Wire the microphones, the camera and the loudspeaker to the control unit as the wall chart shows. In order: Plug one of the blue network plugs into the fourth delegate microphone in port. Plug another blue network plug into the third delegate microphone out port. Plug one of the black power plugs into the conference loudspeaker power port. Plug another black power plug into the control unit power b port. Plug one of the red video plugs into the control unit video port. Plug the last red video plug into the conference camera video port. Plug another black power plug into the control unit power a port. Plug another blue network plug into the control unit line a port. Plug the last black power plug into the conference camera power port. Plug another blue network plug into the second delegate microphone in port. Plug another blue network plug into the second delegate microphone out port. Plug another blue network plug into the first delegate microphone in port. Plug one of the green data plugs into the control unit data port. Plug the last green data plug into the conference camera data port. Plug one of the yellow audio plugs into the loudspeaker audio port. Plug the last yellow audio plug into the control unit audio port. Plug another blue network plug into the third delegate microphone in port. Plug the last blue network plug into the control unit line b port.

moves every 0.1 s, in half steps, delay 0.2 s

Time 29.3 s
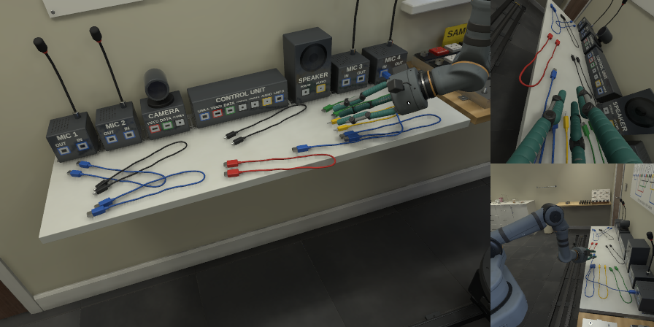C538 R550639457414545522456411511027e621548434

R475538491
R489522500
hold
hold
R501500502
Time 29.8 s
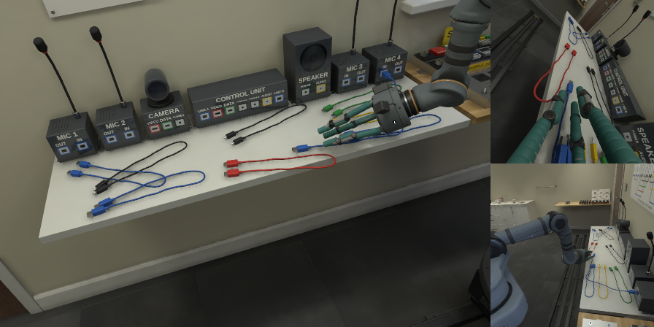C538 R542647451412545514455411507027e618556435

hold
hold
hold
R486502503500492500500
R473508507500482500500
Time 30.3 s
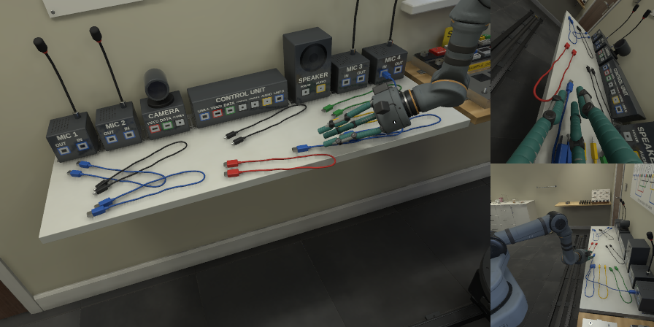C538 R543647452412545514455411507027e618556435

R467512509499478498500
R466512507499478498500
R465512505500478500500
R466514507500478500500
R474520506500484500500
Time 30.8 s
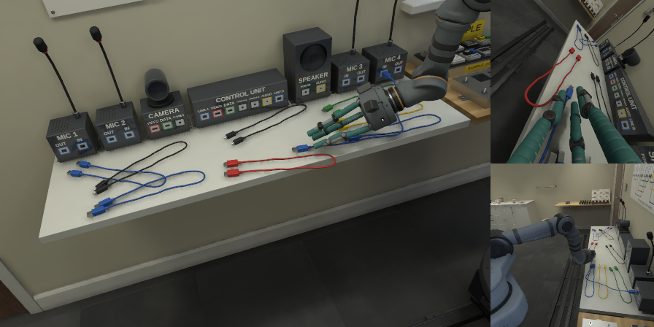C538 R533650453411545496455411497027e614560444

R484524502500490500500
R495516498
R500506500
hold
hold
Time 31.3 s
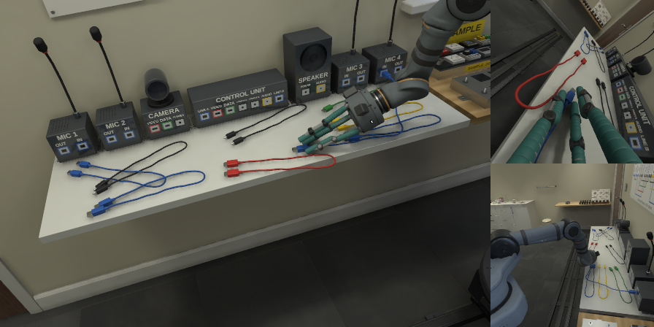C538 R530654454411545490455411495027e613565449

hold
R500502500499500498482
R500500500
hold
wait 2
R500494500
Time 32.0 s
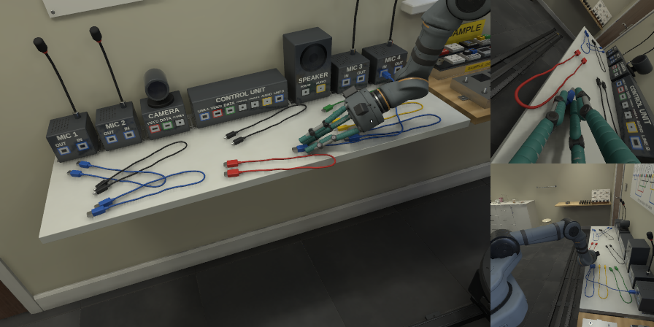C538 R530654454412546490455411495019e613564449

R508470503500502500500
R516442509500508500500
R530422520500518500500
R542416531500526500500
R550418538500532500500
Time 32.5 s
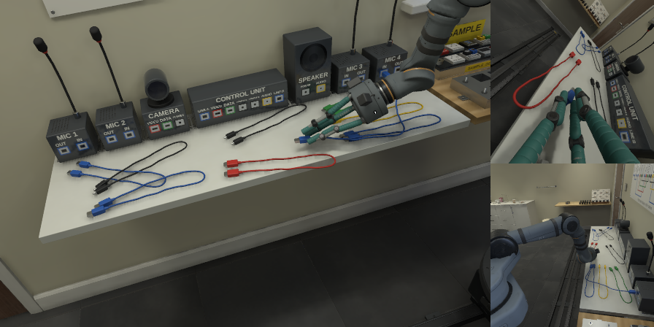C538 R533643456411546496454411498018e615553447

R551426542499536503500
R555442545501538502500
R555460547500538500500
R555478547500540500500
R555490547500540500500
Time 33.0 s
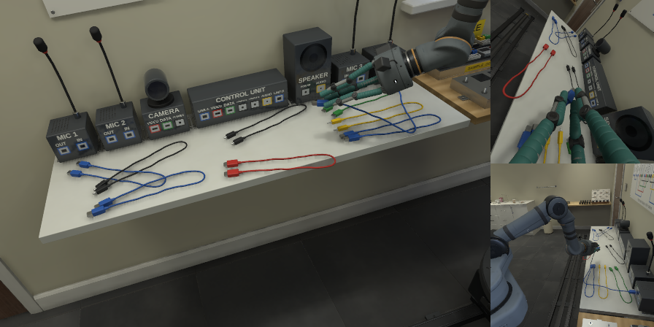C538 R549625469415545527457411514018e625535439

R557496546500540500500
R557498546500540500500
R558500548500540500500
R557502546502540499500
R557504546502540499500
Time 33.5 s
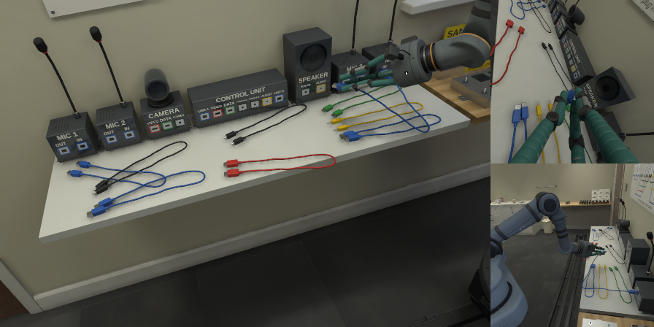C538 R564624481430545555465411529018e628533432

R556508544500540500500
R557518546500542500500
R555530547500540500500
R555546545500540500500
R555560547500540500500
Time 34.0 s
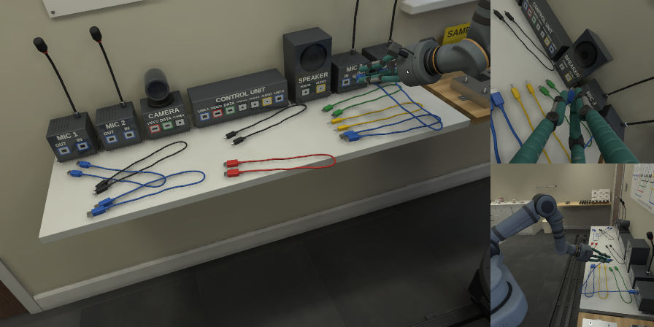C538 R578627492451545574475411538018e626536429

R551566547500536500500
R542564546500530500500
R522550545500520500500
R505534539
R498516522499502498500
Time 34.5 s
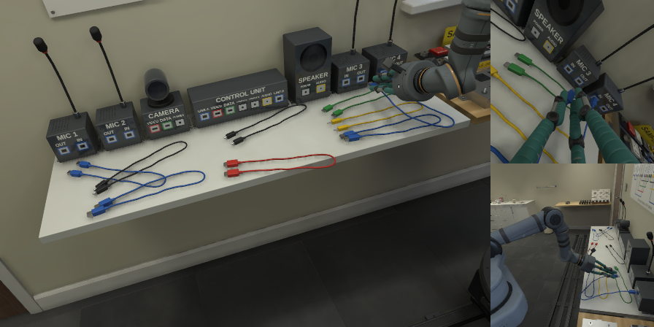C538 R589643504475545586488411543018e620552433

R499504507
hold
hold
hold
hold
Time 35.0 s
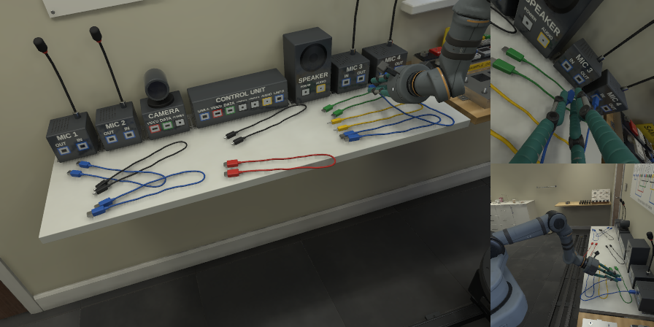C538 R589645507476545586487411544018e620554435

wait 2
R493500524
R487500548500502500500
R485502555
R487500544
R491498532
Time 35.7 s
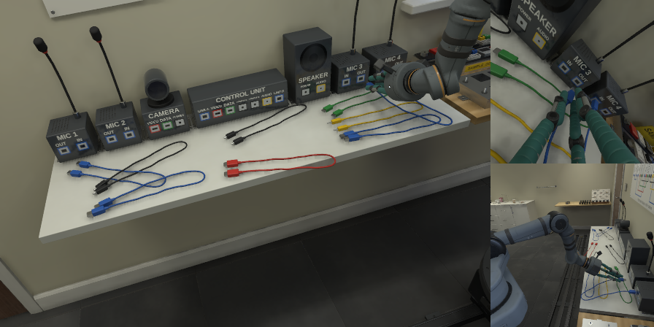C538 R587645514477545586488411544018e619555440

R492498523
R495500515
hold
hold
hold
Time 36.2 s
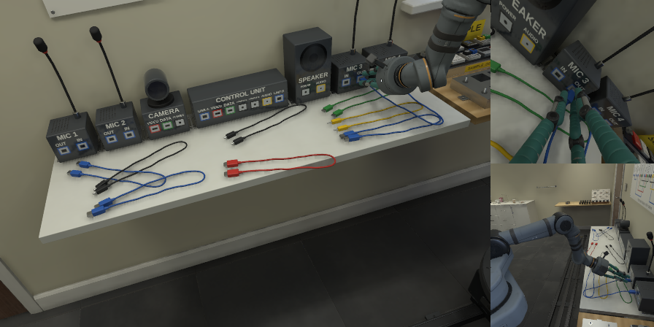C538 R585645520477546586488411544018e619556444

hold
R498500512
R495500519
R493502526
R492502529502500499500
R493502524
R496500521
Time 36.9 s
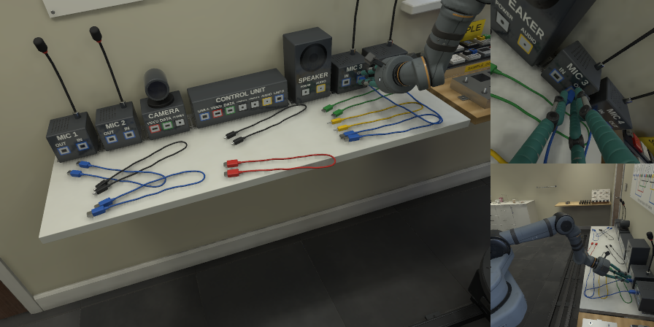C538 R585645522477546586487411544019e619556445

R497500510
R500500500
R501500497
hold
hold
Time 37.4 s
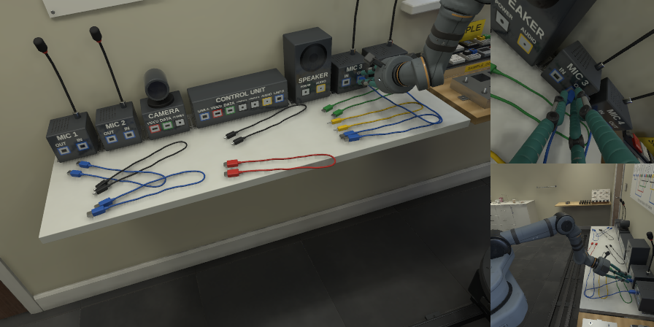C538 R585645522477545586487411544018e619556445

R502500499500502500510
R502500499500500500508
R502500499500500500500
hold
hold
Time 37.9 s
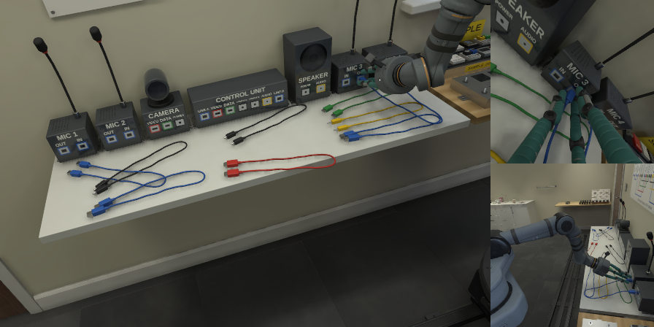C538 R585645522477546586487411544027e619556445

hold
R502476484500498500500
R505452470500494500500
R506444455500480500500
R505452447500468500500
R505456442500464500500
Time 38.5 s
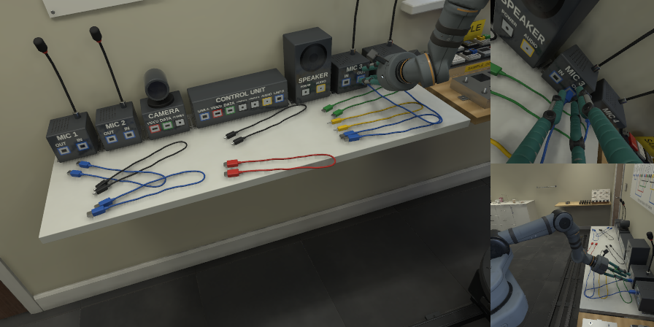C538 R586639517473545585486411543027e622547441

R502458441500462500500
R500460442500462500500
R500460442500462500500
R501462444500464500500
R501466448500466500500
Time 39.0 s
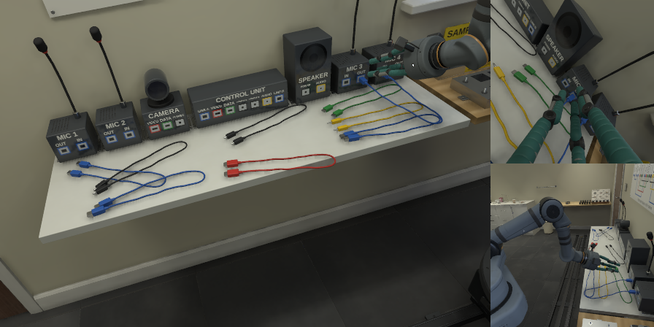C538 R587627501446546571472411536027e636534440

R501472459500472500500
R500480472500480500500
R499490486500488500500
hold
hold
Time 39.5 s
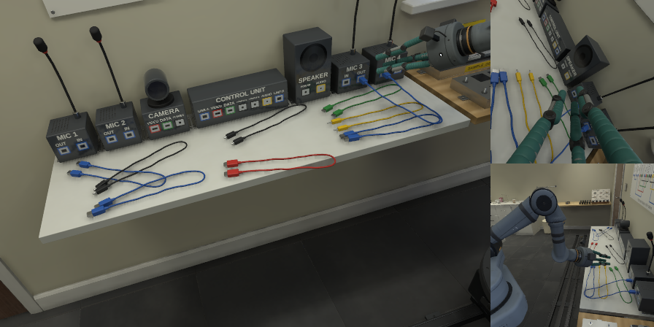C538 R587619490431546556464411528027e643526442

hold
hold
B503502500
B508506500
B516513500
R497502499 B525521500
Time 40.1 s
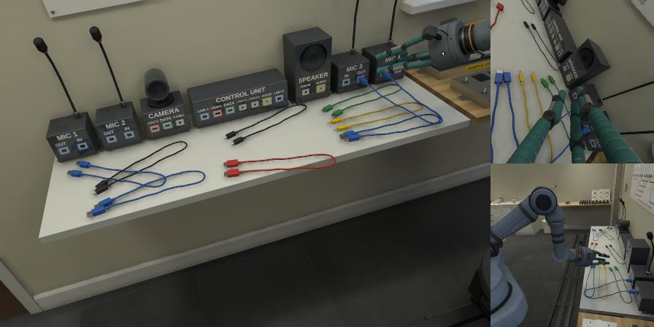C538 R586619490430545555464411528027e642527442

B532527500
B539532499
B544536499
B548540500
B550542500
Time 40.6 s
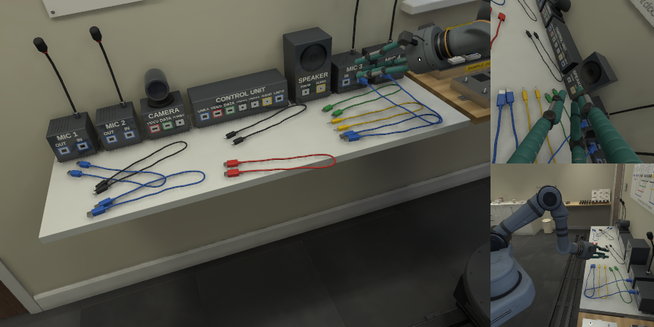C538 R566619484430545555464411528027e619527436

B551543500
B551543499
B549541499
B545537500
B541534500
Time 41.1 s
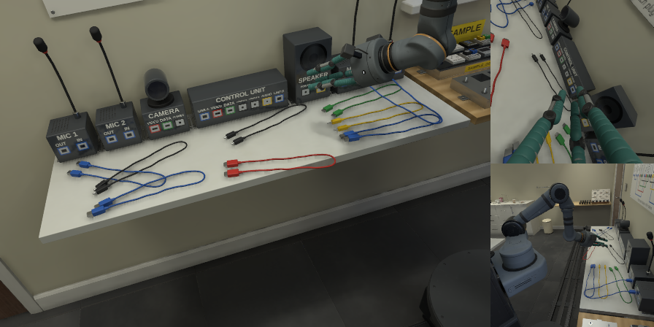C538 R531619475430546555464411528027e585526426

B535529500
B528523499
B520517500
B512510500
hold
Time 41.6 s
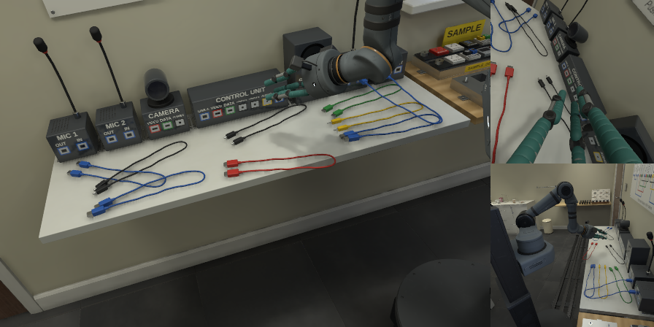C538 R507619468430546555464411528027e563526420

hold
hold
hold
hold
hold
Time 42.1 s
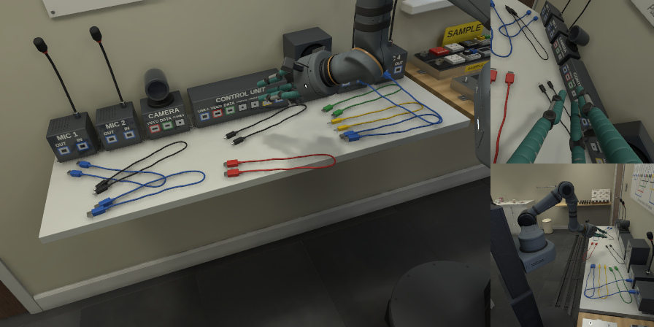C538 R505619467430546555464411528027e562527420

hold
R494512507500490500500
R486528514500478500500
R483538522500468500500
R481542523500464500500
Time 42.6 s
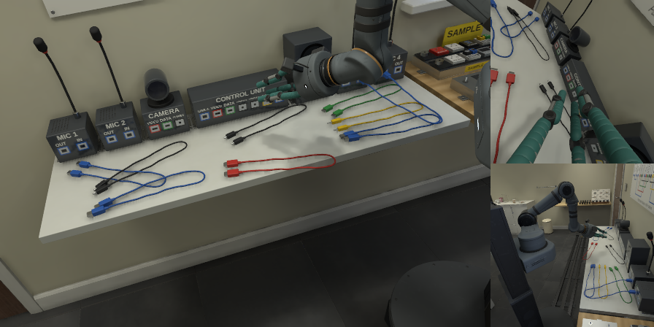C538 R504621468428546552462411526027e562529425

R481542523500462500500
R480544521498462501500
R483544522498462501500
R483544522500462500500
R480548521500464500500
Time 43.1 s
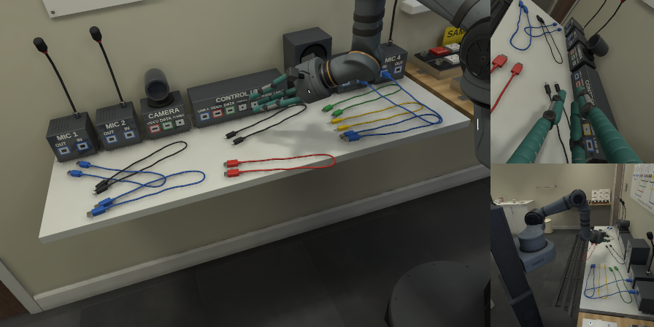C538 R498632474415545526457411513027e566542447

R477554518499468498500
R479552513499480498500
R481542506500492500500
R488522498500498500500
hold
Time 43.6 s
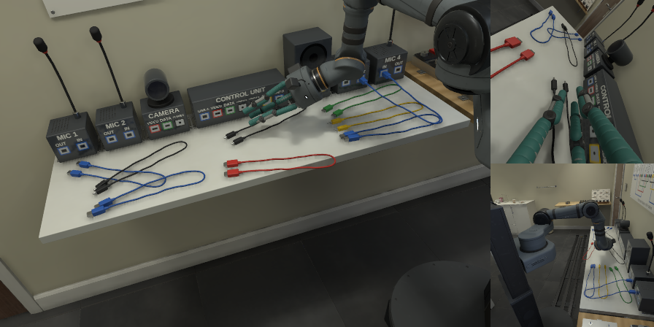C538 R492646479411545502455411501027e564556461

hold
hold
R500502500
hold
hold
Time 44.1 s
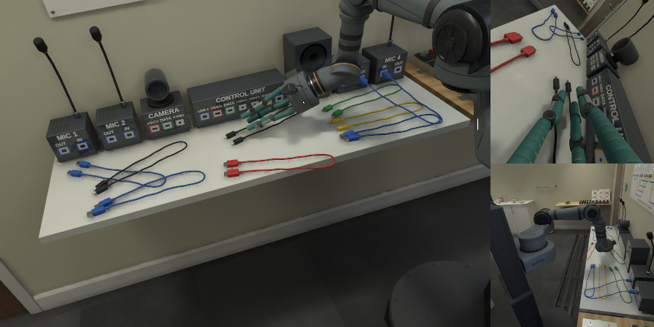C538 R492647478411545502455411501027e563556461

hold
R487504501500492500500
R473508502500484500500
R463510504500480500500
R463510504500478500500
R464512501500478500500
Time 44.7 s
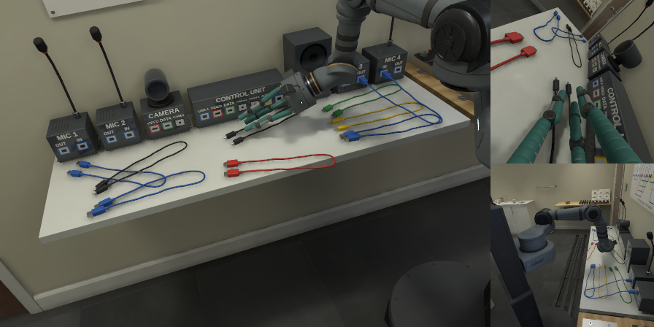C538 R488648479411545495455411498027e560559464

R466514501500480500500
R474520500500486500500
R483522500502494499500e491530499
R493514499
R497504499500500500500
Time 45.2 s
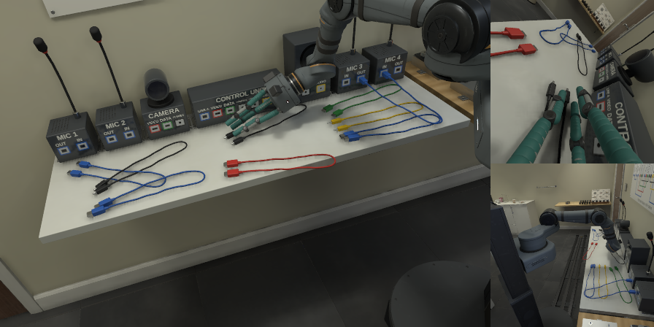C538 R479653479413545480456411490027e556568468

hold
hold
hold
R500502500502502499480
R500500500
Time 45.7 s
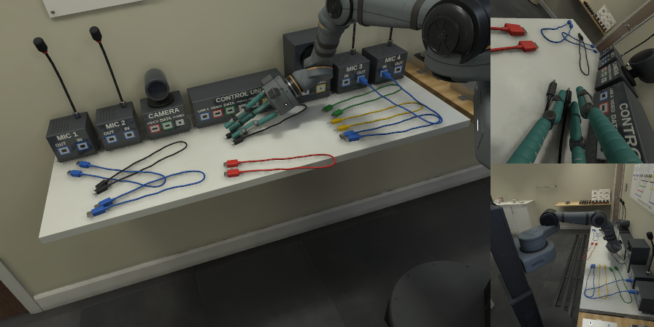C538 R479653479413545479456411490026e556568468

R500500500500500500500
hold
hold
R499496498
R508474493500504500500
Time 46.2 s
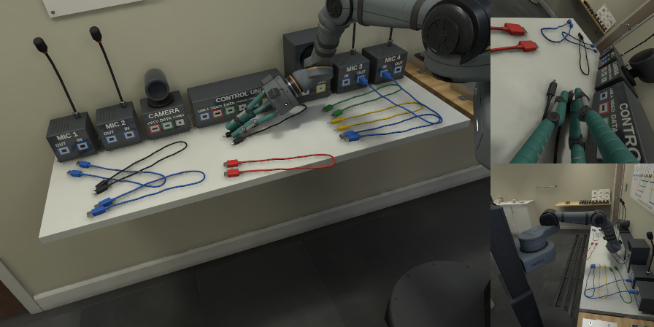C538 R479653479413546479456411490016e556568468

R521448487500508500500
R536438492500518500500
R548442500500528500500
R552450507499534503500
R554456511499534503500e539450457
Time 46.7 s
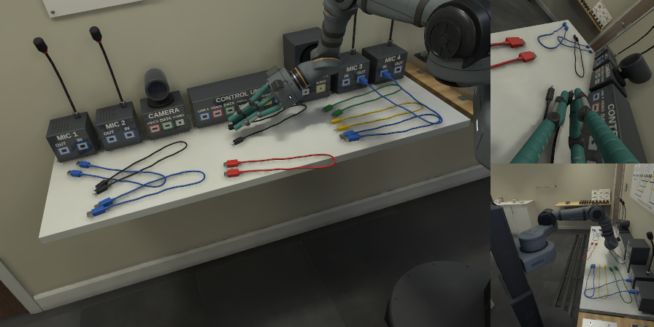C538 R484643477412546489455411494016e560553462

R555464513500536500500e536454455
R552472512500536500500
R552480512500536500500
R553486513500536500500
R553492513500536500500
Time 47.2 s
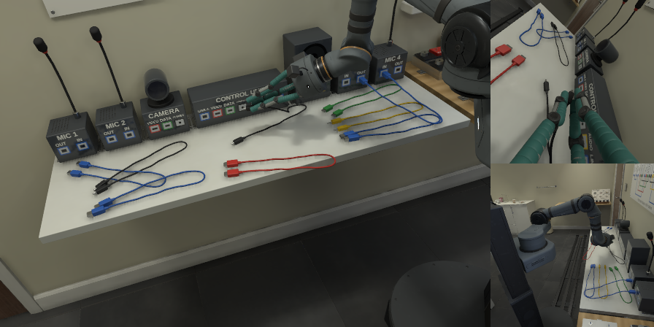C538 R499633480413545519456411509016e568541451

R552498512500538500500
R552500512500538500500
R553500513500536500500
R553502513500536500500
R553504513500538500500
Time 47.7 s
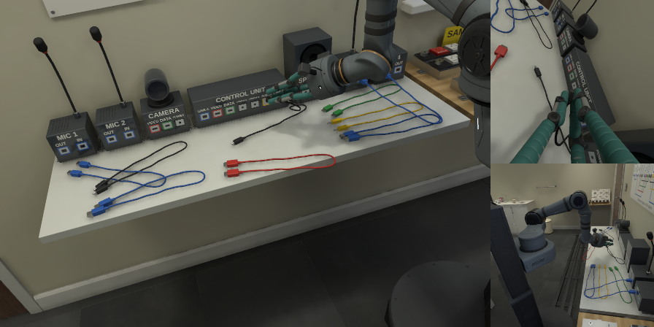C538 R513631483424545547461411524016e571538442

R552506512500538500500
R552510512500538500500
R553516513500538500500
R553522513500538500500
R552526512500538500500
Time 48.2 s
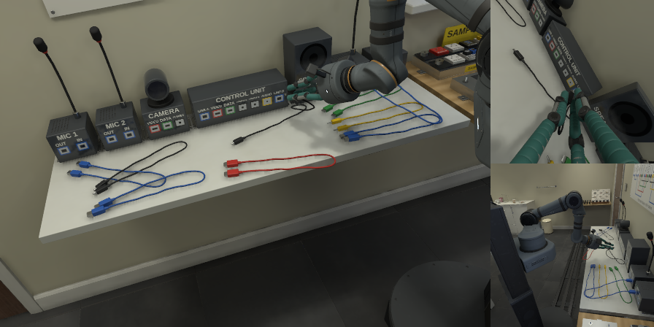C538 R529633486446546571473411537016e568540435

R552532512502538499500
R548534518502536499500
R539534521500532500500
R520532529500522500500
R504526533500510500500
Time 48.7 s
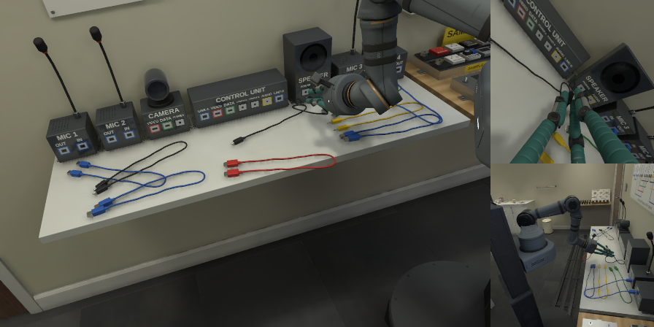C538 R541641490469545584484411543016e562549430

R498514522
R499504507
hold
hold
hold
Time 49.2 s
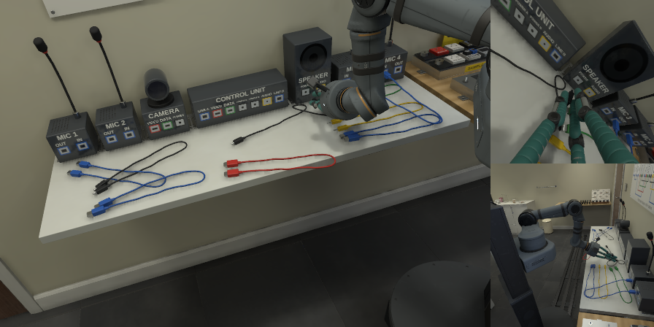C538 R543645495475545586487411544016e561552432

hold
hold
hold
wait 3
R492500518498506501500
R486500536497510499500
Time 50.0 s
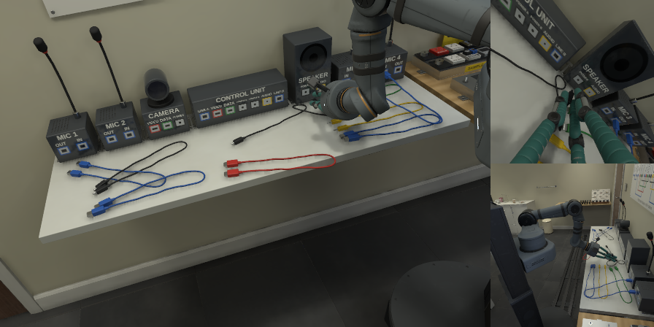C538 R543645495475545586487411544016e561552432

R485500545497510497500
R487498542497506499500
R490498534498504501500
R493498526
R496498521
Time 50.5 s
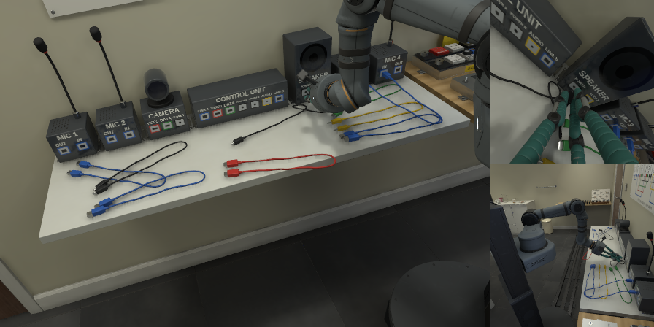C538 R539645505482547586490412546016e557551435

R494500517
hold
hold
R497500510
hold
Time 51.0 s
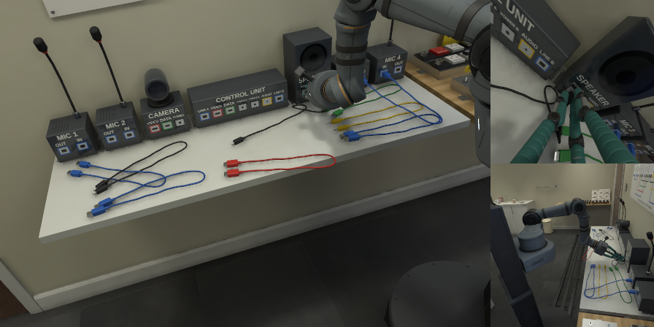C538 R539645508482548586490412547016e556551436

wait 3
R496500517
R494500522
R491500527
R491500532
R493500526
R494498524
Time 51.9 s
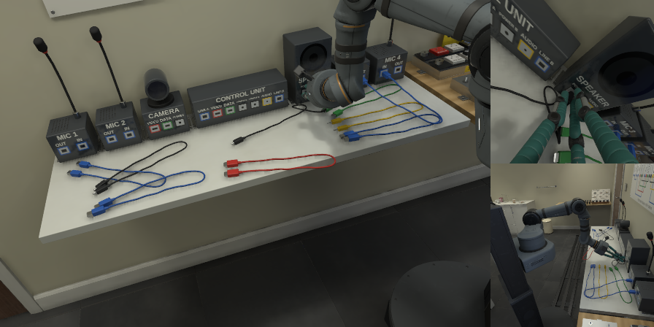C538 R538645509482549585490413548015e556550438

R498498512
R502498499
R501498497
hold
hold
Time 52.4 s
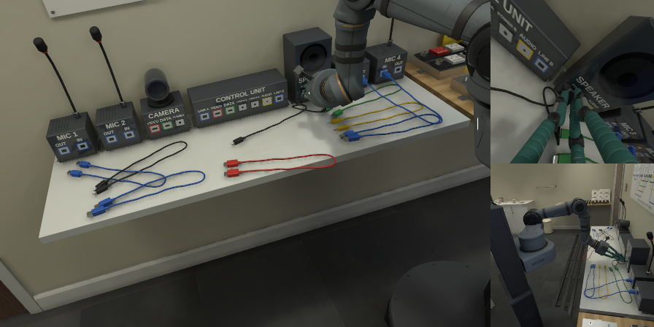C538 R538645509482548586490412547015e557551437

hold
R501498497500500500510
R501498497500500500508
hold
hold
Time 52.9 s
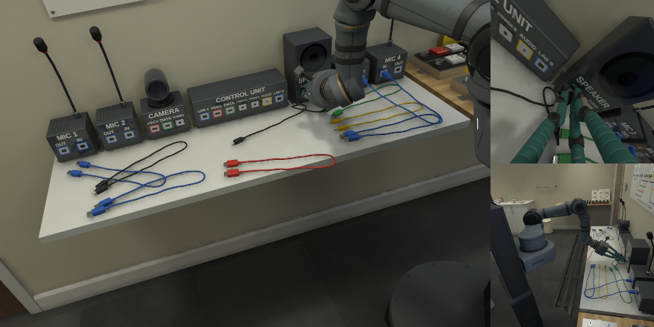C538 R538645509482548586490412547015e557551437

hold
hold
hold
hold
hold
